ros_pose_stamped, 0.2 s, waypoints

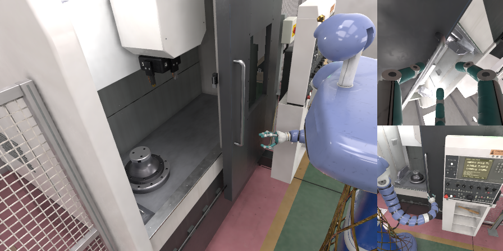R 484 -475 1083, 84 55 -1, -55 83 -5, 70, tips 0 -43 147, 37 21 147, -37 21 146. Camera 49 821 2113, 53 -65 -55, -81 -57 -11
pose: {position: {x: 0.4837, y: -0.4750, z: 1.0828}, orientation: {x: -0.221, y: 0.677, z: 0.185, w: 0.677}}
gripper: {position: 0.0698}
thumb: {thumb_x: 0.0000, thumb_y: -0.0430, thumb_z: 0.1467}
index: {index_x: 0.0373, index_y: 0.0213, index_z: 0.1467}
middle: {middle_x: -0.0370, middle_y: 0.0213, middle_z: 0.1464}

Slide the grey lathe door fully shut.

pose: {position: {x: 0.5283, y: -0.4601, z: 1.0941}, orientation: {x: -0.221, y: 0.673, z: 0.206, w: 0.675}}
gripper: {position: 0.0695}
thumb: {thumb_x: 0.0000, thumb_y: -0.0432, thumb_z: 0.1467}
index: {index_x: 0.0375, index_y: 0.0213, index_z: 0.1467}
middle: {middle_x: -0.0371, middle_y: 0.0215, middle_z: 0.1468}
